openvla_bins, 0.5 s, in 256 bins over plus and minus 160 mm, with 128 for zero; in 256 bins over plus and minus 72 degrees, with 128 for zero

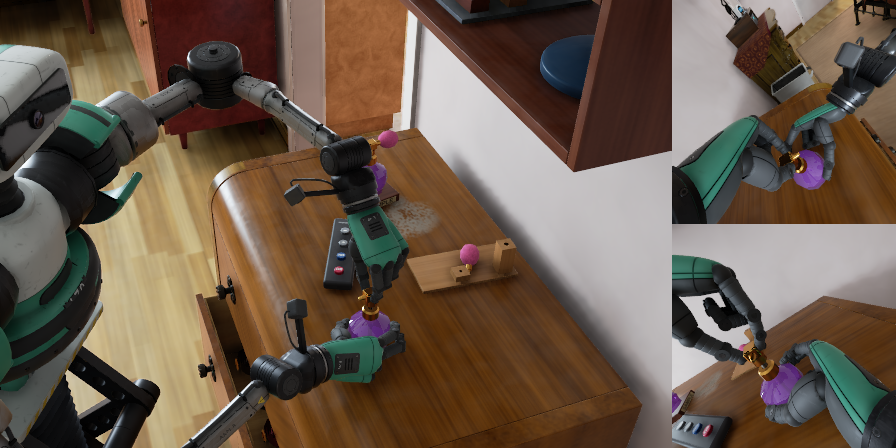R 56 172 1348, 21 -26 94, 98 12 -18, 65, tips 15 7 124, 24 86 125, 7 88 125, -10 43 56, -22 42 51. L 55 108 1299, 1 78 62, -50 -54 68, 5, tips 15 -32 124, 16 -60 125, 6 -45 63, -10 -42 56, -22 -41 51. Base. Camera 1020, 0 -78 -63

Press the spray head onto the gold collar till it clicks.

128 128 128 128 128 128 133 128 128 128 128 128 128 128 128 128 128 128 128 128 128 128 128 127 126 128 128 127 0 128 128 128 128 128 128 128 128 128 128 128 128 128 128 128 128 128 128
